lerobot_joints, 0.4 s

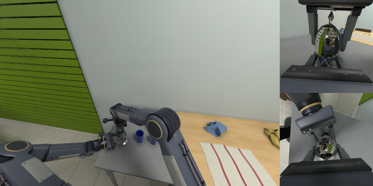R joints -46 62 -2 66 -13 66 124, 450 171 106, 0 0 -100, 96 29 0, 66. L joints 65 57 37 117 63 38 14, 452 168 57, 53 -83 -17, -84 -54 0, 57. Torso joints 485. Camera 61 9 718, 83 6 -56, 8 -100 0
{"right_j1.pos": -45.5, "right_j2.pos": 62.5, "right_j3.pos": -2.1, "right_j4.pos": 66.2, "right_j5.pos": -13.3, "right_j6.pos": 66.2, "right_j7.pos": 124.3, "right_grip.pos": 60, "left_j1.pos": 64.9, "left_j2.pos": 56.8, "left_j3.pos": 36.6, "left_j4.pos": 116.8, "left_j5.pos": 63.0, "left_j6.pos": 37.9, "left_j7.pos": 14.0, "left_grip.pos": 52, "t1.pos": 484.8}

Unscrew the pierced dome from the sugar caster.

{"right_j1.pos": -39.9, "right_j2.pos": 62.6, "right_j3.pos": 8.7, "right_j4.pos": 66.5, "right_j5.pos": -23.6, "right_j6.pos": 67.8, "right_j7.pos": 78.1, "right_grip.pos": 55, "left_j1.pos": 64.9, "left_j2.pos": 56.9, "left_j3.pos": 36.6, "left_j4.pos": 116.8, "left_j5.pos": 62.9, "left_j6.pos": 37.9, "left_j7.pos": 13.9, "left_grip.pos": 48, "t1.pos": 484.9}
